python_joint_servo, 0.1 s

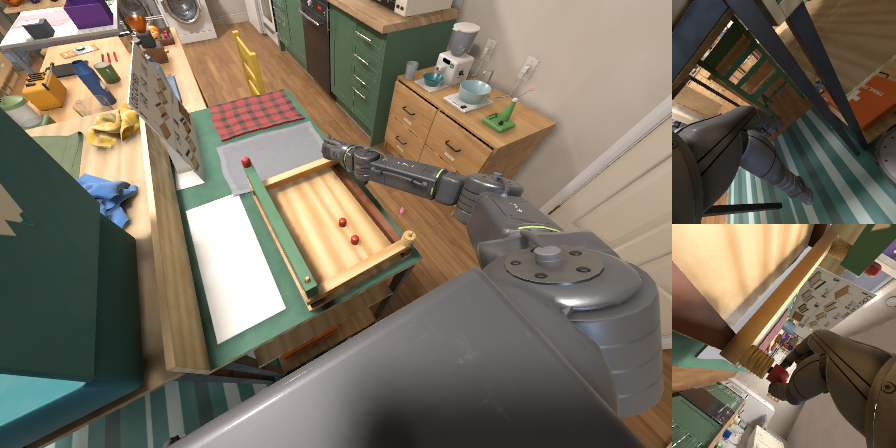R joints 44 48 -60 76 -19 -15 1, 694 -332 939, 83 -49 -26, 48 87 -9, 10, tips 13 23 104, 13 54 105, 5 38 53, -8 35 47, -18 35 43. L joints -64 54 -13 117 -49 -29 97, 141 320 720, 0 0 -100, -100 0 0, 81, tips 13 10 103, 18 -89 104, 3 -90 105, -11 -90 102, -24 -88 86. Torso joints 773. Base. Camera 115 -33 1437, 50 -26 -83, -47 -88 0
right.servo_j([0.769, 0.836, -1.055, 1.332, -0.325, -0.264, 0.010])
right.gripper.move(0.010)
right.move_thumb(0.013, 0.023, 0.104)
right.move_index(0.013, 0.054, 0.105)
right.move_middle(0.005, 0.038, 0.053)
right.move_ring(-0.008, 0.035, 0.047)
right.move_little(-0.018, 0.035, 0.043)
left.servo_j([-1.108, 0.939, -0.235, 2.035, -0.863, -0.511, 1.698])
left.gripper.move(0.081)
left.move_thumb(0.013, 0.010, 0.103)
left.move_index(0.018, -0.089, 0.104)
left.move_middle(0.003, -0.090, 0.105)
left.move_ring(-0.011, -0.090, 0.102)
left.move_little(-0.024, -0.088, 0.086)
torso.move(0.773)
base.move(0.000, 0.000, 0.000)

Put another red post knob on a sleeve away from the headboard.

right.servo_j([0.760, 0.832, -1.045, 1.327, -0.335, -0.260, 0.012])
right.gripper.move(0.000)
right.move_thumb(0.014, 0.034, 0.101)
right.move_index(0.014, 0.045, 0.103)
right.move_ring(-0.008, 0.036, 0.047)
right.move_little(-0.018, 0.034, 0.043)
